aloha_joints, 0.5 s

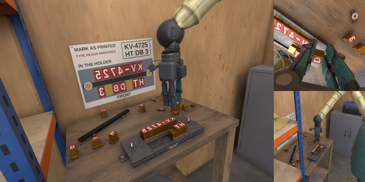R joints 138 22 41 122 -57 -50 46, 588 -50 109, 0 0 -100, 37 -93 0, 23. Torso joints 597. Base. Camera 210 240 316, 88 -36 -32, -41 -91 -11
[2.416, 0.379, 0.710, 2.132, -0.990, -0.871, 0.803, 0.21, 0.597, 0.000, 0.000, 0.000]

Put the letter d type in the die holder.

[2.302, 0.349, 0.930, 2.186, -1.113, -0.962, 0.138, 0.00, 0.596, 0.000, 0.000, 0.000]
